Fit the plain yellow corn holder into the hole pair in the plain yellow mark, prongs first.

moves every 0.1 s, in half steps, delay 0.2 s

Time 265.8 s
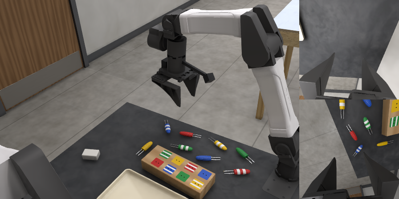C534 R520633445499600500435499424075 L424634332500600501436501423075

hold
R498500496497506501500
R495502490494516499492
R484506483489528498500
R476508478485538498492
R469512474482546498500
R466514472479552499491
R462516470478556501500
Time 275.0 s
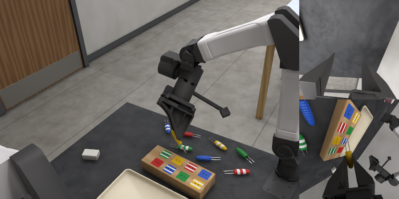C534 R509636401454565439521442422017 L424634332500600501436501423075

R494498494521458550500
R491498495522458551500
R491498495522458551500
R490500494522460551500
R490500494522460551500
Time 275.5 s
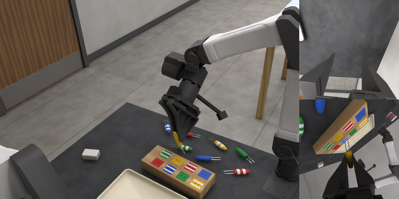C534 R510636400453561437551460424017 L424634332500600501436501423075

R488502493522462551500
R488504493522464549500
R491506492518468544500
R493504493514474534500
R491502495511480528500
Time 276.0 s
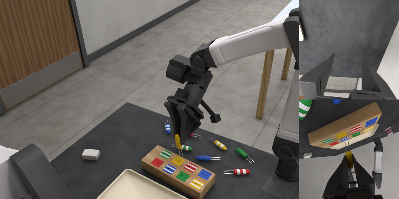C534 R510638399452557434573484433017 L424634332500600501436501423075

R493500496
hold
R494496499
hold
R494496499
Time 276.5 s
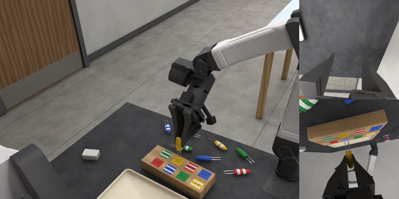C534 R510639398452556433580496440017 L424634332500600501436501423075

R492504502
R490510505500500507500
R489516507
R490516505497500508500
R491512504
R492510502
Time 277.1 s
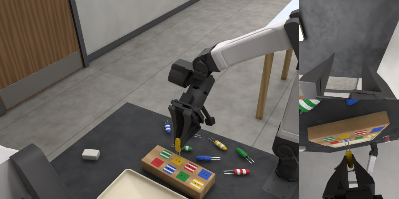C534 R509641399451555433580498440017 L424634332500600501436501423075

R493504500499498506500
hold
hold
hold
R497502498499498502500
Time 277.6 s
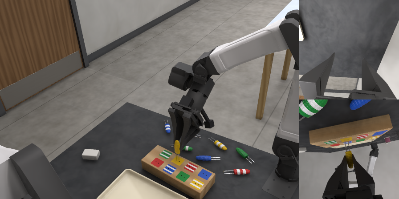C534 R509642399450554433580498440017 L424634332500600501436501423075

R498506499
R498508499
R500508500499500502500
R502512501500500500500
R501514503501500498500
R501514503
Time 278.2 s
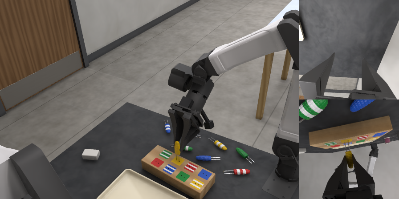C534 R509644399451554432580498440017 L424634332500600501436501423075

hold
hold
hold
R502510504503502499500
R504516505
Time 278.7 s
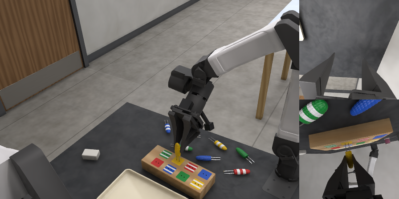C534 R509645399451554432580497440017 L424634332500600501436501423075

R505522503
R502526504503502499500
R502528504
R502530504504502498500
R504532505505502496500
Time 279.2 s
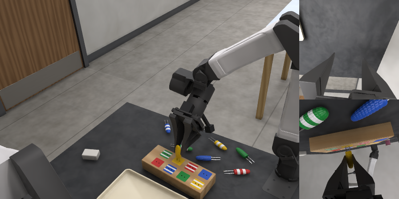C534 R509648399450555432580498440017 L424634332500600501436501423075

R507532507506502494500
R506526509505504491500
R506522509
R508520510507502493500
hold
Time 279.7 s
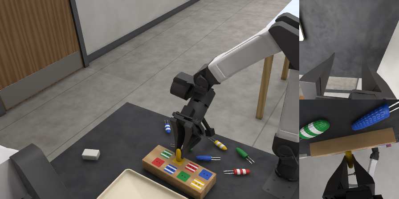C534 R510651399450554432579497439017 L424634332500600501436501423075

hold
R503510507505500496505
R498500503501500498515
R496498502500500500500
R501492498498498499513
R528488494496496491500
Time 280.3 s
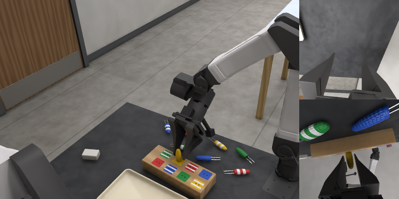C534 R510651399450555433579497439032 L424634332500600501436501423075

R556478493495492481500
R573454508497490479500
R578430530501492479500
R571412549507494485500
R563404558510496492500
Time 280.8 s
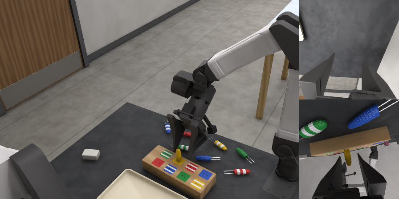C534 R512648400452555432580494440045 L424634332500600501436501423075

R550418552510496495500
R539440540508496495500
R528466520
R520486505501496494500
R514496500
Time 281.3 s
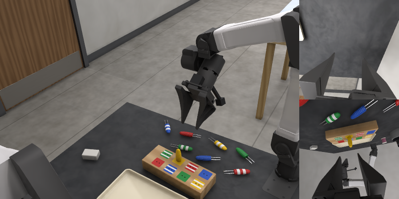C534 R519631413452561437579498439045 L424634332500600501436501423075

hold
hold
hold
hold
R503502502503498499500
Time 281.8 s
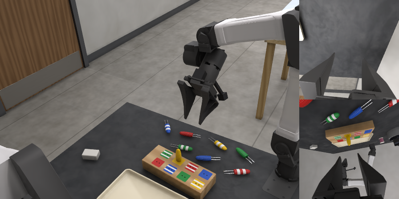C534 R521630413454562436579496439045 L424634332500600501436501423075

hold
hold
hold
hold
hold
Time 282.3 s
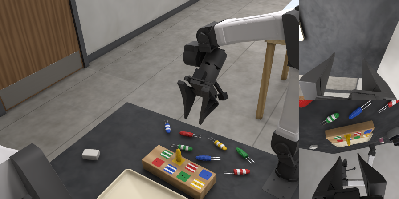C534 R521630413454562436579496439045 L424634332500600501436501423075

hold
hold
hold
hold
hold
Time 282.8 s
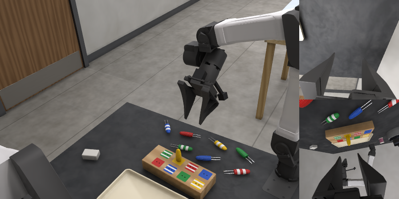C534 R521630413454562436579496439045 L424634332500600501436501423075

done
